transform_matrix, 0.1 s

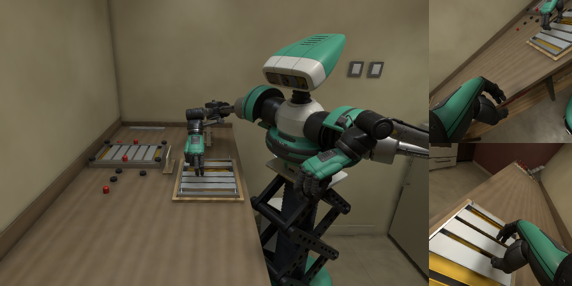R 390 -163 65, -5 4 -100, 52 85 1, 39, tips 15 19 125, 24 74 125, 6 73 125, -10 42 58, -22 41 53. L 328 310 194, -1 0 -100, -88 48 1, 16, tips 15 -31 125, 23 -61 126, 7 -62 126, -10 -40 66, -21 -39 59. Base. Camera 847 685 573, -48 -79 -38, -86 51 3
right matrix: -0.850 0.524 -0.048 0.390 0.523 0.851 0.042 -0.163 0.063 0.010 -0.998 0.065; gripper: 0.039; thumb: 0.015 0.019 0.125; index: 0.024 0.074 0.125; middle: 0.006 0.073 0.125; ring: -0.010 0.042 0.058; little: -0.022 0.041 0.053
left matrix: -0.477 -0.879 -0.011 0.328 -0.879 0.477 0.000 0.310 0.005 0.010 -1.000 0.194; gripper: 0.016; thumb: 0.015 -0.031 0.125; index: 0.023 -0.061 0.126; middle: 0.007 -0.062 0.126; ring: -0.010 -0.040 0.066; little: -0.021 -0.039 0.059
base: 0.000 0.000 0.000

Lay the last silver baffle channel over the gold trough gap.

right matrix: -0.763 0.645 -0.048 0.388 0.642 0.764 0.059 -0.197 0.074 0.015 -0.997 0.091; thumb: 0.015 0.020 0.124; index: 0.024 0.073 0.125; ring: -0.010 0.040 0.063; little: -0.021 0.039 0.057
left matrix: -0.477 -0.879 -0.011 0.327 -0.879 0.477 0.000 0.310 0.005 0.009 -1.000 0.194; little: -0.021 -0.039 0.058
